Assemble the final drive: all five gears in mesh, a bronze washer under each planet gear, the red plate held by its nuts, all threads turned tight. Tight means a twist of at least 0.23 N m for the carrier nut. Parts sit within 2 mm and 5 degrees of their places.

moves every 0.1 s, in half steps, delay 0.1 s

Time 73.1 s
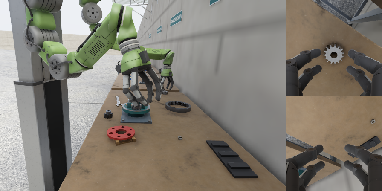C515 R506539375536591478566492575040t519472647i518528647m482527647r482472646e426523422 L548578587500600500587500550050t518534646i518467646m482466647r482534647e478502557

L498524500t500496500i500504500m500505500r500495500
L498522500t500496500i500504500m500505500r500495500
L498512500t500496500i500504500m500505500r500495500
L496504499t500496500i500504500m500505500r500495500
Lt500496500i500504500m500505500r500495500
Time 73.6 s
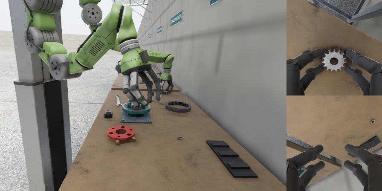C515 R506539375536591478566492575040t519472647i518528647m482527647r482472646e426523422 L548582587500600500587500548039t518527646i518472646m482474647r482527647e478503557

Lt500496500i500504500m500505500r500495500
Lt500496500i500504500m500505500r500495500
Lt500501500i500504500m500505500r500495500
Lt500501500i500499500m500505500r500495500
Lt500496499i500504499m500504499r500496499
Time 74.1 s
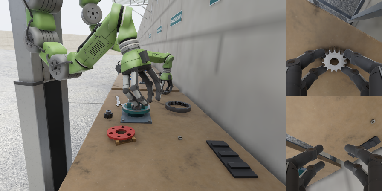C515 R506539375536591478566492575040t519472647i518528647m482527647r482472646e426523422 L548582587500600500587500549036t518527647i518474647m482478647r482522647e478503557

Lt500489497i500513496m500513495r500487495
Lt500484495i500522493m500521491r500478491
L498494498t500483494i500524491m500523490r500476490
R496498499 L498478498500500498500t500489497i500516495m500516494r500484494
L498460491501502496500m500515495r500485495
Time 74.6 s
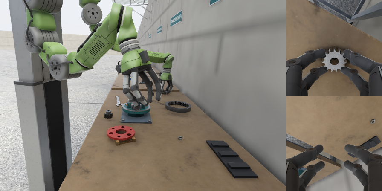C515 R506539376536591478566492575040t519472647i518528647m482527647r482472646e426523422 L548581587500600500587500549032t518524646i518476646m482480646r482520646e478503557

L499448469503506488500
L497446442505510479500t500488496i500517494m500516494r500484494
L496450411508516467500t500486496i500519494m500519493r500481493
L494454392511518461500t500485495i500522493m500521492r500479492
L492458383510520463500t500484495i500523492m500522491r500478491
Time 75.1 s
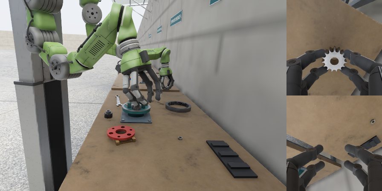C515 R506539375536591478566492575040t519472647i518528647m482527647r482472646e426523422 L548569570523597505590477538032t519524646i518476646m482480646r482520646e460512545

L492460381507520469500
R500500500500498500500 L488466382503520476500
L485470384502520484500
L483472385500520492500
L479472385496520499500
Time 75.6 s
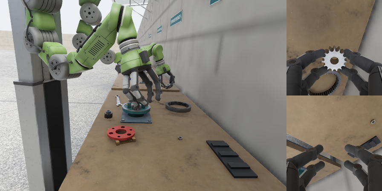C515 R506539375536591478565492575040t519472647i518528647m482527647r482472646e426523421 L546559539542591503588458521032t520524646i518476646m482482646r482519646e443517534

L473474385496520501500
L469476384495522503500m500520492r500480492
R496498501 L464480387495522503500
L462482389496520501500
L458484394494520501500
